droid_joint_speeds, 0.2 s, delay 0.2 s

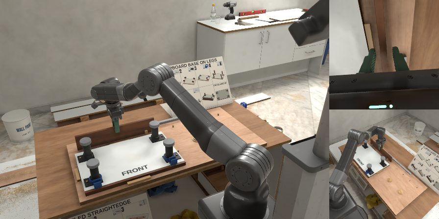R joints -28 67 38 0 76 118, 720 281 913, 0 0 -100, 100 1 0, 34. Torso joints 479. Base. Camera -508 520 1671, 81 -33 -48, -39 -92 -3

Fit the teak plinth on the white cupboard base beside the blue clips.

[0.00, 0.00, 0.01, 0.00, 0.00, 0.00, 1.00, 0.000, 0.000, 0.000, 0.00]
